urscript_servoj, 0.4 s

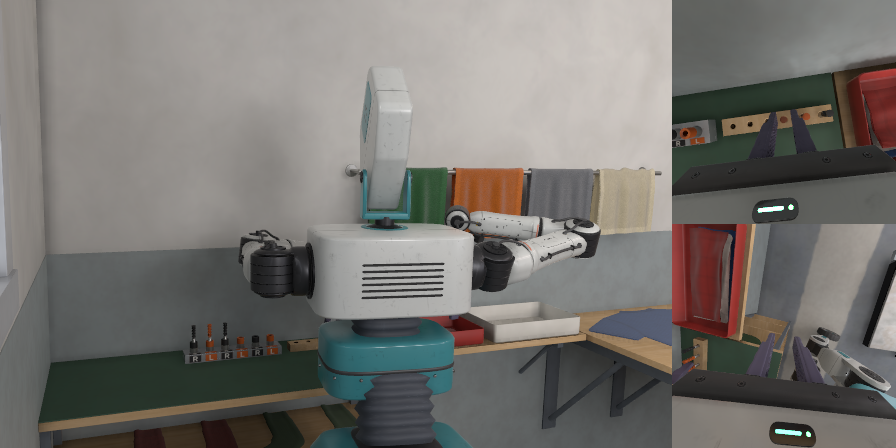R joints 113 72 -96 138 -81 93 -36, 327 -268 170, 14 -2 -99, -97 -22 -13, 34. L joints 88 5 -97 71 -111 78 -102, 594 -6 62, 37 5 -93, 14 -99 0, 25. Torso joints 325. Base. Camera -1199 391 609, 97 -22 -13, -22 -98 2
servoj([1.9728, 1.2607, -1.6705, 2.4155, -1.4127, 1.6249, -0.6353]) # right
rq_move(187) # right
servoj([1.5411, 0.0800, -1.6861, 1.2390, -1.9420, 1.3554, -1.7745]) # left
rq_move(205) # left
set_torso([0.325])
set_base([0.000, 0.000, 0.0000])

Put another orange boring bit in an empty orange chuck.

rq_move(254) # left
set_base([0.000, 0.000, -0.0002])
